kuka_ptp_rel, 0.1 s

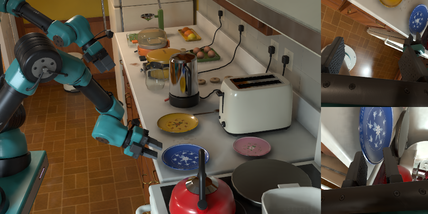R joints -28 41 116 50 -47 48, 626 -38 52, 88 -2 -47, 47 -1 88, 30. L joints -15 -9 134 -35 30 -114, 442 274 254, 54 -14 -83, 39 -83 39, 94. Camera 660 -1279 819, -1 90 -44, 100 -1 -5

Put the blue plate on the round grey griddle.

R: PTP_REL {A1 0.42, A2 1.10, A3 -0.69, A4 -0.75, A5 -0.15, A6 0.55}
